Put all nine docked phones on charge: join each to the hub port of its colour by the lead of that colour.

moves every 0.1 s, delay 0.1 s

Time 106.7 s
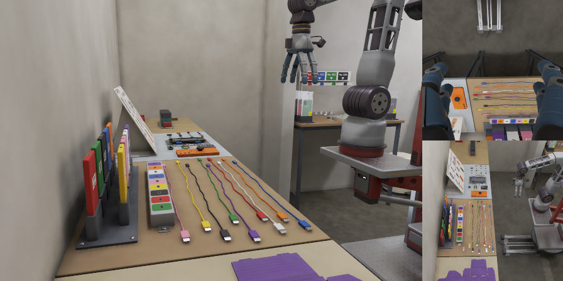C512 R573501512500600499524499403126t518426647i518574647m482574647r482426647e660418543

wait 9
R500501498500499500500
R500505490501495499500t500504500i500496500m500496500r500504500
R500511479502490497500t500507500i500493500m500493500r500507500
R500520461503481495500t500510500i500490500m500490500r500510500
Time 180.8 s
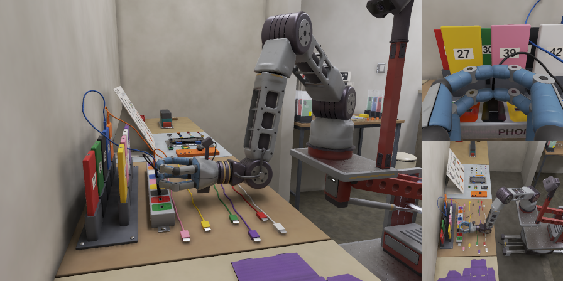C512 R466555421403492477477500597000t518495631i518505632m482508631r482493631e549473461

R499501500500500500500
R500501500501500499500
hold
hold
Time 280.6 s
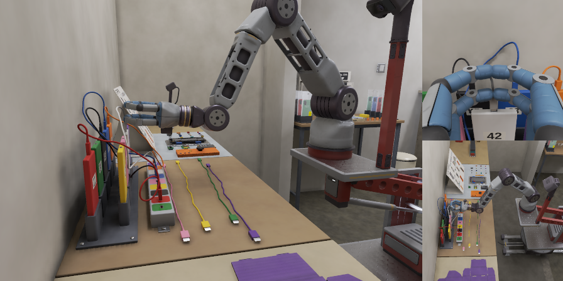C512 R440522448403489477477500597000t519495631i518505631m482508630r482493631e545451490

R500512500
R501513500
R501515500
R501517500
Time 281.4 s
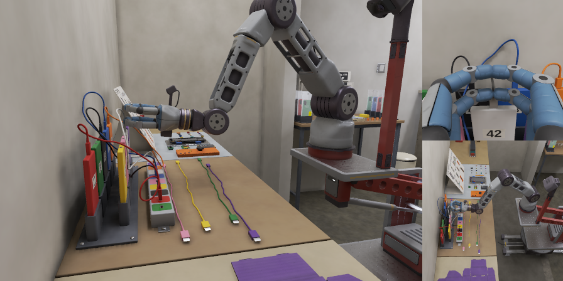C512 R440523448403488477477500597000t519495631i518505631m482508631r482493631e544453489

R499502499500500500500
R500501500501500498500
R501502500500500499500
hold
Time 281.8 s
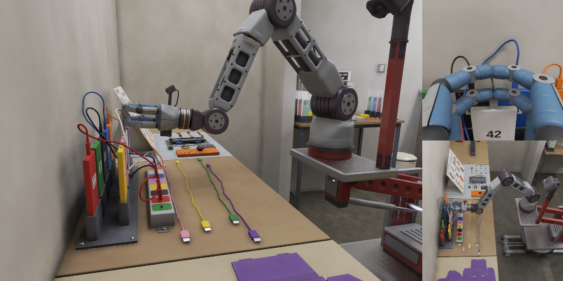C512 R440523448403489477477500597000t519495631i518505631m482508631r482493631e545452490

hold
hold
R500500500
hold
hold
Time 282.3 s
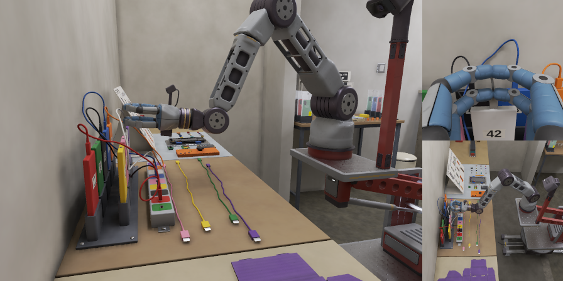C512 R440523448403489477477500597000t519495631i518505631m482508631r482493631e545452490

hold
hold
R500501500t499509494i500486491m500488492r500511492
R501502500t499501496i500496495m500496495r500503495
R501502499500500499500t500492499i500508499m500506499r500494499
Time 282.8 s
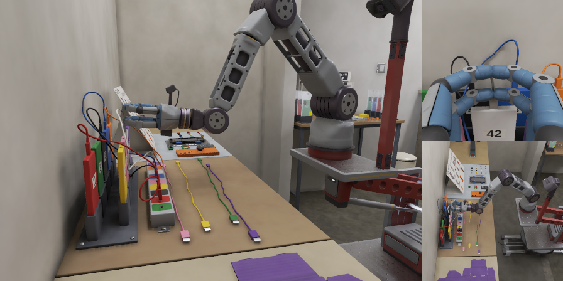C512 R440523448403489477477500597000t518495631i518505631m482508631r482493631e545452490

Rt500489499i500512499m500509500r500490500
Rt500491501i500511501m500510501r500489501
Rr500493501
Rm500503501r500498501
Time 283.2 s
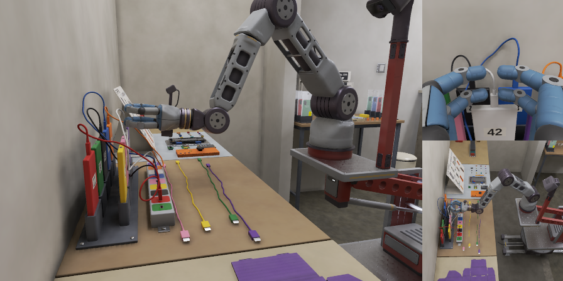C512 R440524448403490477477500597016t518484631i518516630m482517630r482483630e545452490

hold
Rm500499500
hold
R505499502501500500500
R515498503502499498500
R530496503506498496500
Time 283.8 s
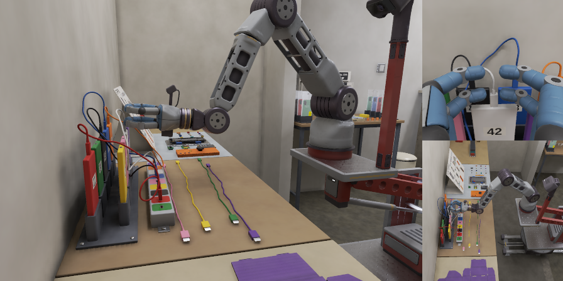C512 R440524448403490477477500597017t518483631i518516630m482517631r482483631e545451490

R547494502514496494500
R556495497525492492500
R554497490536488493500
R546501485543484495500
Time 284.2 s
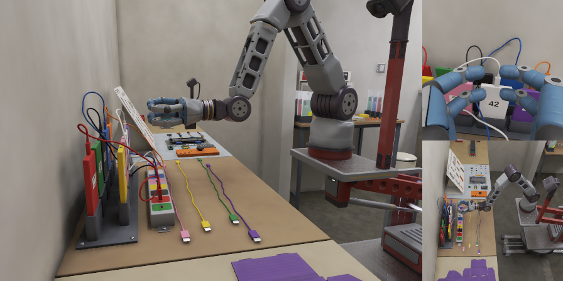C512 R461522448405507468468476591017t518483631i518516631m482517631r482483631e563435496

R540504481544481497500
R535505479544478499500
R531506478543475502500
R529507478541473503500
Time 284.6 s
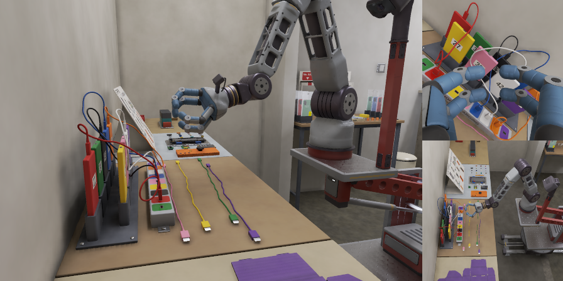C512 R479525439417534455446429546017t518483631i518517631m482517631r482483631e576427502

R526508477540472504500
R524507477539470506500
R523509477537468506500
R520509478534468506500
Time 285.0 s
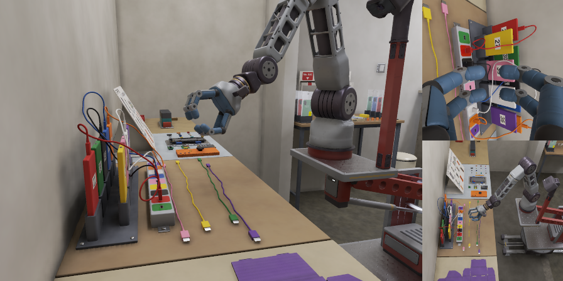C512 R491528430434556450449418475017t518483631i518517631m482517631r482483631e582425503

R517509479530469505500
R516509480527470505500
R516510479527468506500
R517511477528465506500
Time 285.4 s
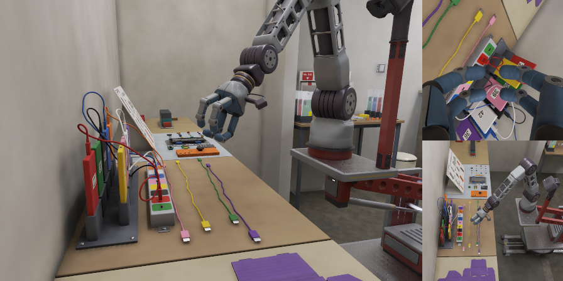C512 R499533421451573453480438424017t518483631i518517631m482517631r482483631e581426500

R517513475528462505500
R517514475527460504500
R516515476527459504500
R514516477526458503500
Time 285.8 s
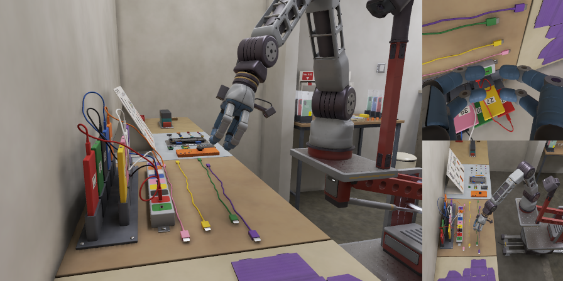C512 R506538412466586461527469409017t518483631i518517631m482517631r482483631e578430493

R513518477525458502500
R513519478524457500500
R512521479523457499500
R511523479522457497500
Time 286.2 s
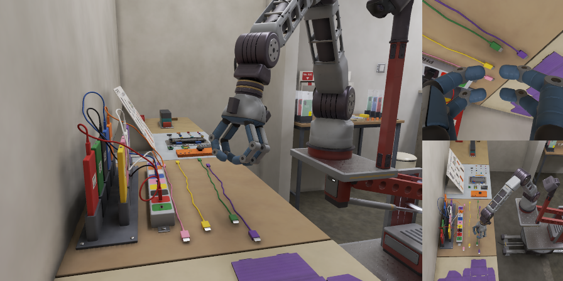C512 R513547402484597483583504444017t518483631i518517631m482517631r482483631e572441476

R510527479522457495500
R509531481521458494500
R508535486517465493500
R505535490513475494500
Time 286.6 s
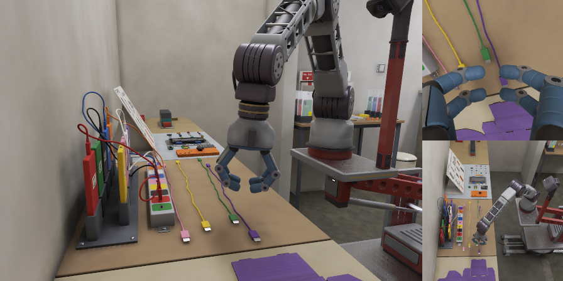C512 R518559394494600508600506506017t518483631i518517631m482517631r482483631e567458459

R502528495508487496500
R501519498504496498500
R500509500
R500504500500500500500
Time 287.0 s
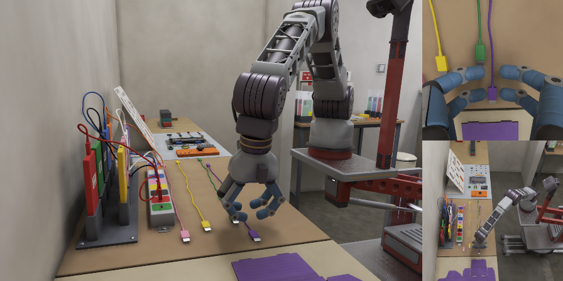C512 R519570392497598518597499523017t518483631i518517631m482517631r482483631e565467453

hold
hold
R500503500501502501500
R500507501502503501500
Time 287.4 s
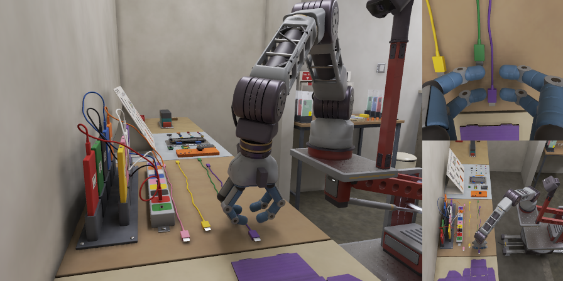C512 R519570393497598517597499523017t518483631i518517631m482517631r482483631e565467453

R500511501502503501500
R500511500
R501510500
R500506500
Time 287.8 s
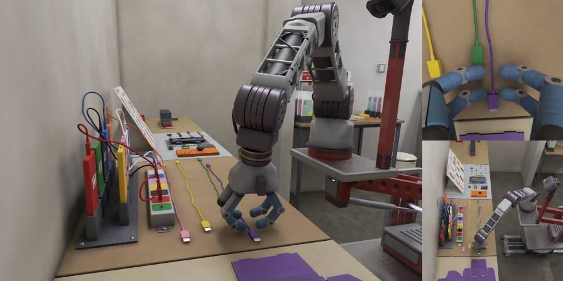C512 R519575393496598520598500519017t518483631i518517631m482517631r482483631e564469452

R500503500
hold
hold
Rt500504500i500497500m500497500r500504500
Rt500505500i500495500m500495500r500505500
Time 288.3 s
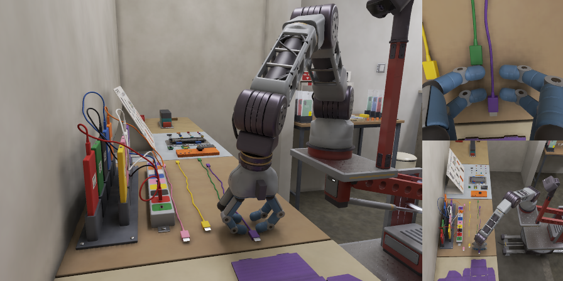C512 R519576393496598520598500519016t518484631i518516631m482517631r482484631e564470452

Rm500495500r500505500
Rt500504500i500495500m500495500r500505500
Rt500503500i500495500m500495500r500505500
Rt500503500i500495500m500495500r500505500
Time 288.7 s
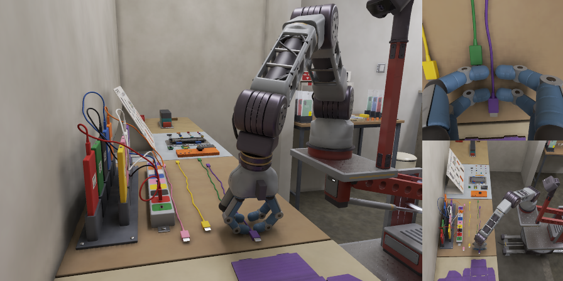C512 R519576393496598520598500519005t518490631i518510631m482511631r482490631e564470452

Rt500504500i500495500m500495500r500505500
Rt500504500i500495500m500495500r500505500
Rt500504500i500495500m500500499r500500499
Rt500505499i500494499m500500499r500500499
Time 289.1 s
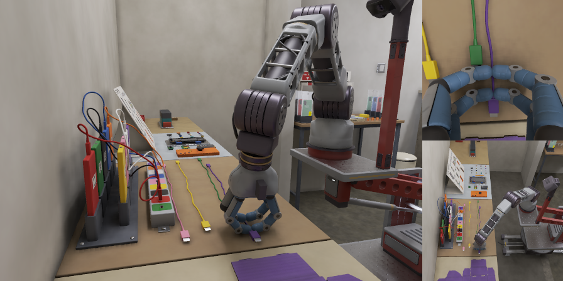C512 R519576393496598520598500519000t518493632i518506632m482508631r482492631e564470452

Rt500505499i500494499
Rt500506499
Rt500502497i500496497m500498499r500502499
Rt500505495i500491494m500494497r500506497
Rm500493497r500507497
Rm500494497r500506497
hold
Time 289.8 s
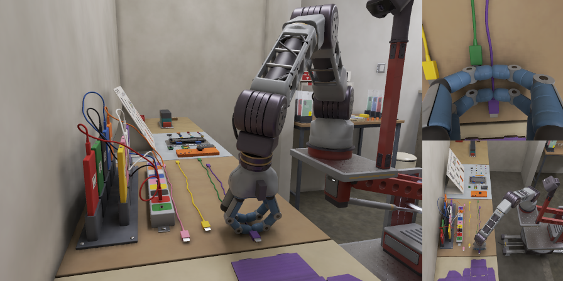C512 R519576393496598520598500519000t518494631i518505632m482508630r482493630e564470452

hold
hold
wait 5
R499490503499500500500
R498478507497503502500
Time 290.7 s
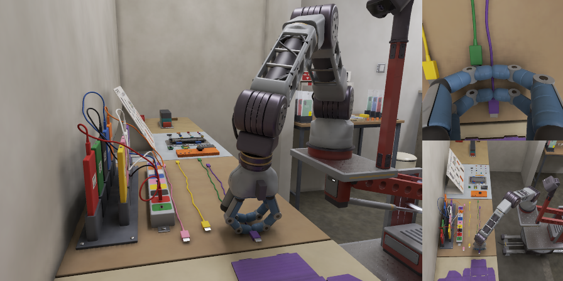C512 R519575393496598519598500519000t518494631i518505632m482508630r482493630e564469452

R495465516491516506500
R491461526485530509500
R487464533480539509500
R485473534478543508500
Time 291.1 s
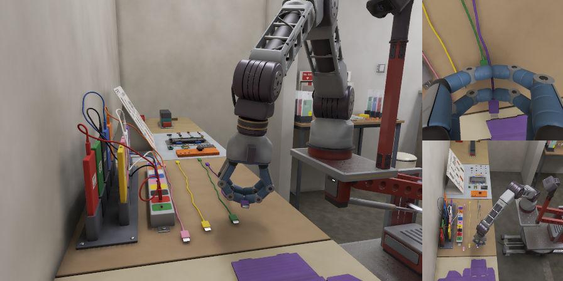C512 R516561401491599505599510488000t518494631i518505632m482508630r482493630e567455463

R484479535477545507500
R484482536476546505500
R483485536475546503500
R482486535474545502500
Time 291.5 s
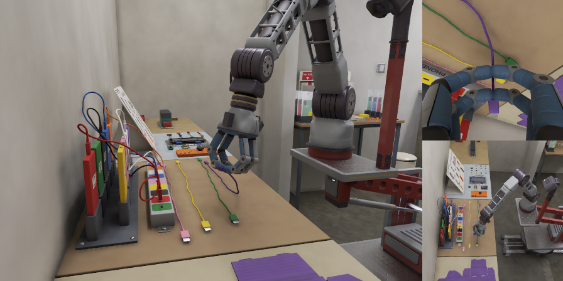C512 R507551417475594478561498421000t518494631i518505632m482508630r482493630e573435486

R482488535473544500500
R481490535471544499500
R480492535470543498500
R480492535469541498500
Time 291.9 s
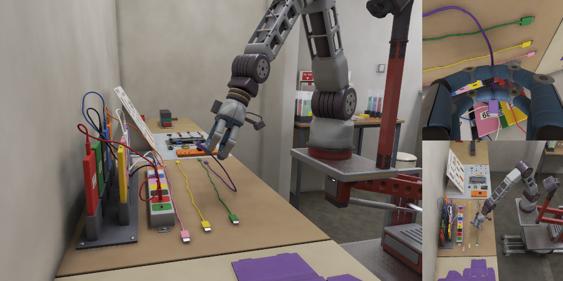C512 R498547432457582463502459409000t518494631i518505632m482508630r482493630e576429499

R480493535469539497500
R480494534467537496500
R478495534465537496500
R478496535463536497500
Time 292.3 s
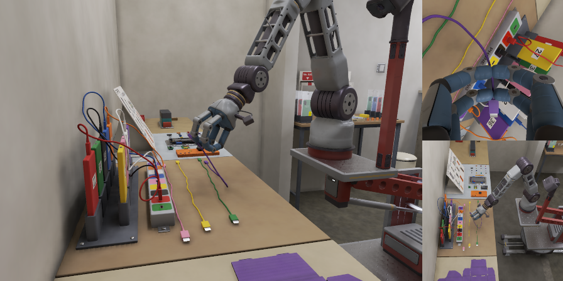C512 R488543446437565457456425451000t518494631i518505632m482508630r482493630e574427505

R477497535461535497500
R476498534459533497500
R475499534458530498500
R474500533457528499500
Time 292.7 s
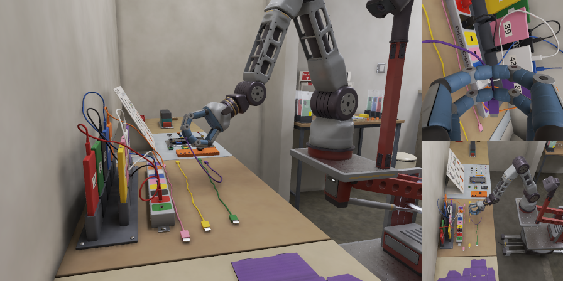C512 R477542462419543459445420525000t518494631i518505632m482508630r482493630e565431506

R472501533455525500500
R471503532453523502500
R469506529452519505500
R468509526453515507500
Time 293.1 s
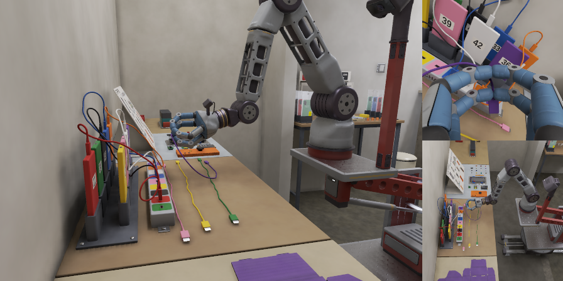C512 R464542476406516468465460585000t518494631i518505632m482508630r482493630e548442505

R468514521460510508500
R469516513470506508500
R476515505483504505500
R484512500
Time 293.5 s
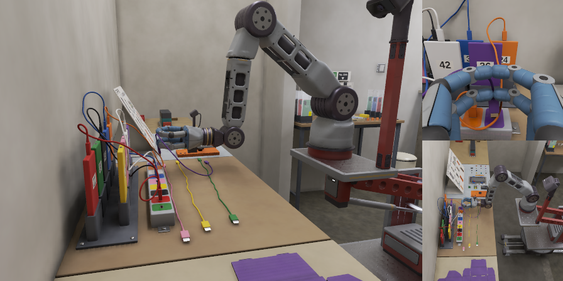C512 R452548482403494477477499597000t518494631i518505632m482508630r482493630e531460504

R492506498499500501500
hold
R500500500
hold
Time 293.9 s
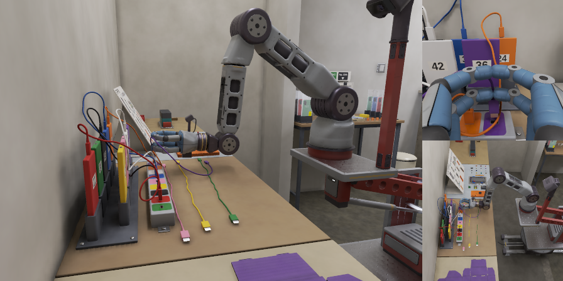C512 R450550482403493477477500597000t518494631i518505632m482508630r482493630e530462503

hold
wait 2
R501502500
R501505500
R500506500
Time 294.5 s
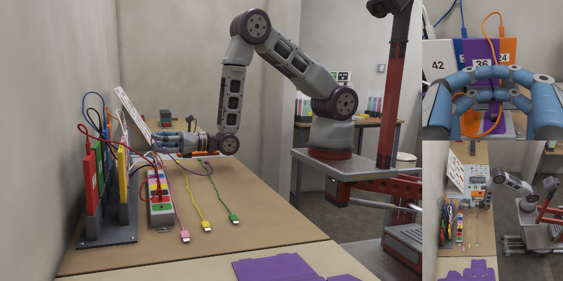C512 R450551482403493477477500597000t518494631i518505632m482508630r482493630e529463503

R500506500
R500505500
R499504499
R499503499
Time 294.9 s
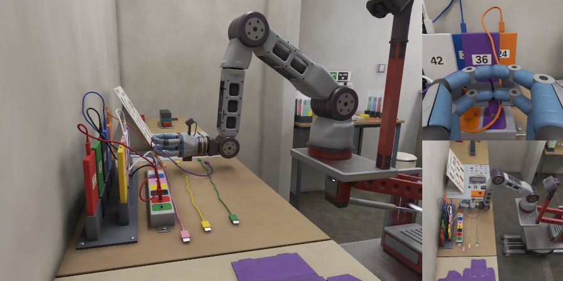C512 R450553482403493477477500597000t518494631i518505632m482508630r482493630e528465502

R499503500
R499503500
R500503500
R502503501
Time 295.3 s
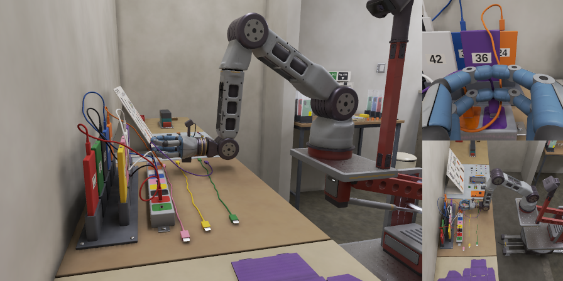C512 R449554482403493477477500597000t518494631i518505632m482508630r482493630e527466502

R504504502
R503505502
R502507501t500506497m500494497r500506497
R501509500t500506496i500491494m500493496r500507496
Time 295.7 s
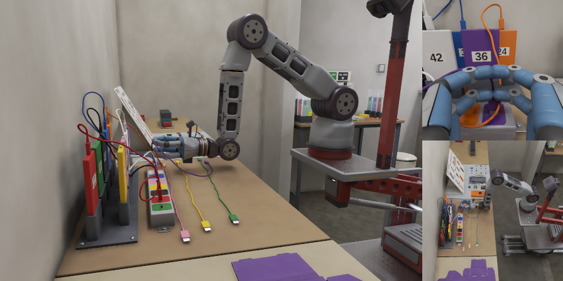C512 R450555482403492477477500597000t518494631i518505632m482508631r482493631e527467502

R501510500t500507496i500490494m500492496r500508496
R501511500i500489493m500491495r500509495
R500510500t500508495i500488493
R500512500m500490494r500510494
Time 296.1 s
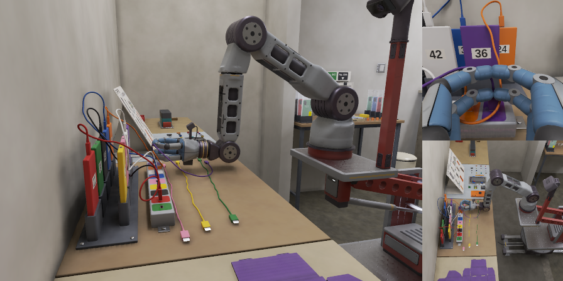C512 R450556482403492477477500597000t518494631i518505632m482508631r482493631e526468502

R500514500t500509494i500487492m500489493r500511493
R499501500500500499500i500486491m500488493
Rt500510493i500485490m500487492r500512492
R500501500i500484490r500513492
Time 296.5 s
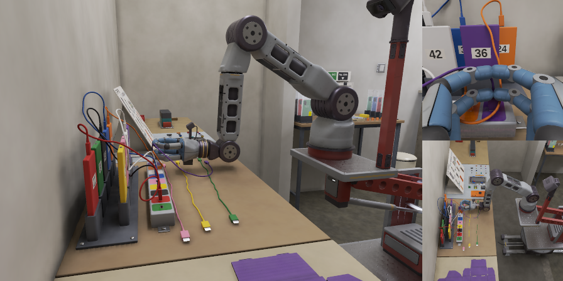C512 R450556482403493477477500597000t518495631i518505631m482508631r482493631e526467502

Rt501511493i500484489m500486491r500514491
Ri500483489m500485491
hold
R500500500
hold
Rt499511492
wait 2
R500501500t500506494i500489492m500490493r500510493
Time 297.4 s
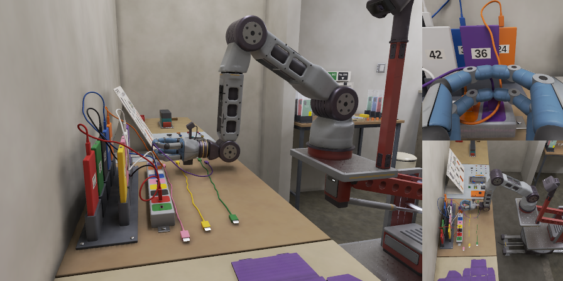C512 R450556482403493477477500597000t518495631i518505631m482508631r482493631e526467502

Rt501497498i500501497m500500498r500500498
Rt501490499i500511499m500508500r500491500
Rt500490500i500512500m500510500r500490500
Rt500492501m500511501r500489501
R500501500m500508501
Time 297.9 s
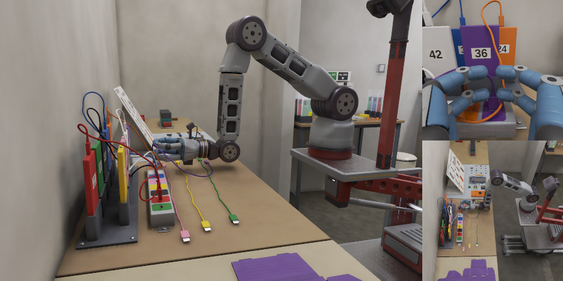C512 R450556482403493477477500597013t518485630i518514630m482515630r482486630e526468502

Rm500502500r500498500
Rm500499500
hold
R501500500
R509497502501500498500m500499500
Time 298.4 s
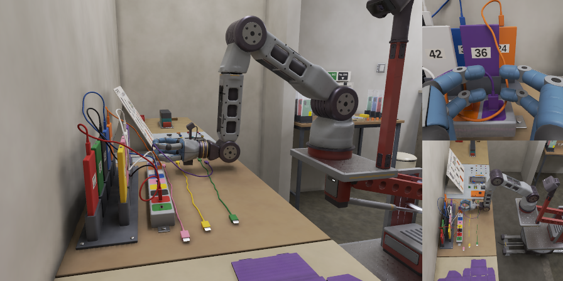C512 R450556482403493477477500597018t519483631i518517631m482518631r482482630e526468502

R521493505502500496500r500501501
R537484509509500491500r500501500
R549477513519500486500
R549474516529497484500
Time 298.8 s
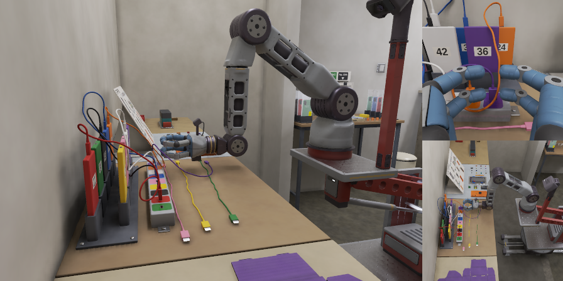C512 R462552485403505477476493597018t519483631i518517631m482517630r482483631e538452505

R542479516536495482500
R535484516541491480500
R532489516542486479500
R526495516539483479500
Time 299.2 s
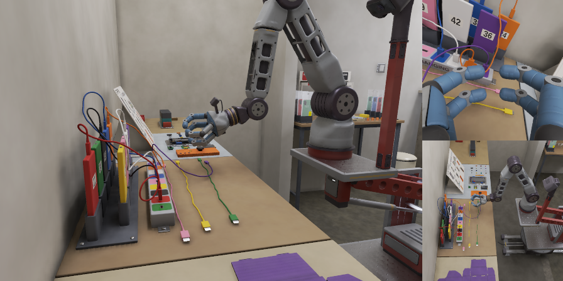C512 R480545492411542480460452578018t519483631i518517631m482517630r482483630e568428516

R520500513532481479500
R516504512528481479500
R515509512526477477500
R515515511525472472500
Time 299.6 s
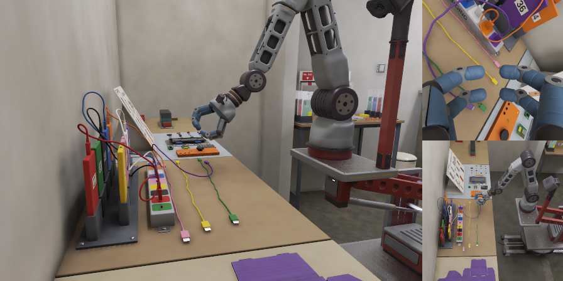C512 R489546498433573485427441535018t519483631i518517631m482517630r482483630e582422522

R512519512520473472500
R508520508512477475500
R506521504507480478500
R505525503506481479500
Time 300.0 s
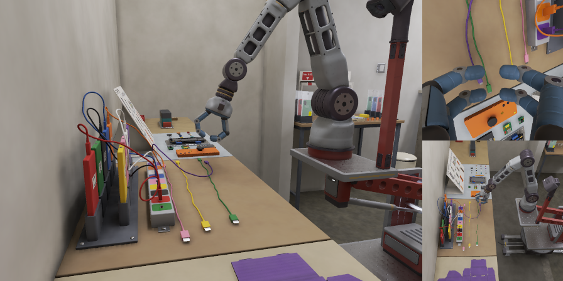C512 R494554502471595488405469490018t519483631i518517631m482517630r482483630e573425522

R503534503504483479500
R501538503502487481500
R501530501501493487500
R501518500
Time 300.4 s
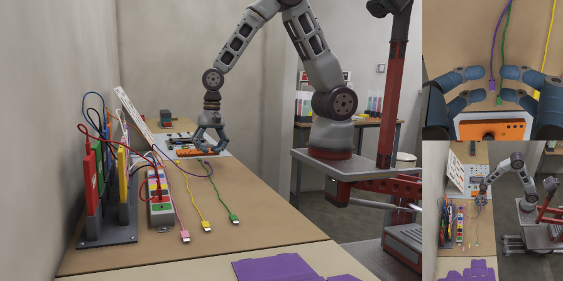C512 R497568503501599490405498468018t519483631i518517631m482517630r482483630e555434520

R500508500500500498500
R500502500
R500500500500500500500
hold
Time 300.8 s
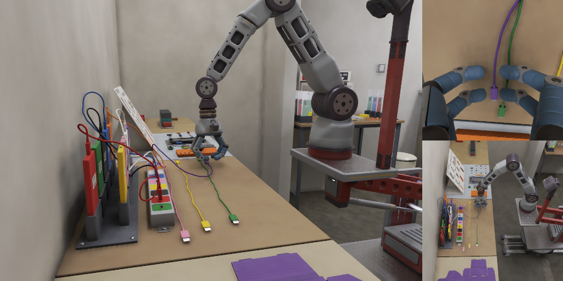C512 R497571503504599490406501467018t519483631i518517631m482517630r482483630e553436520

R500501500
R502504499500499501500
R503508498
R503511498
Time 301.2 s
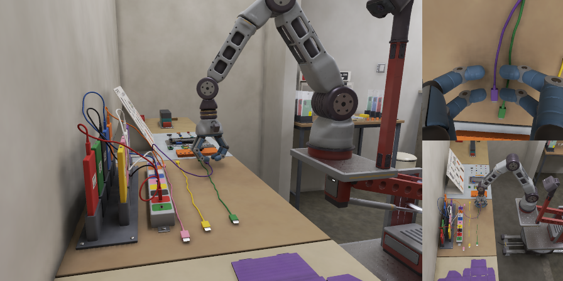C512 R497573503503599490406500466018t519483631i518517631m482517630r482483630e552436519

R501511499
R500509500
R500505500
hold
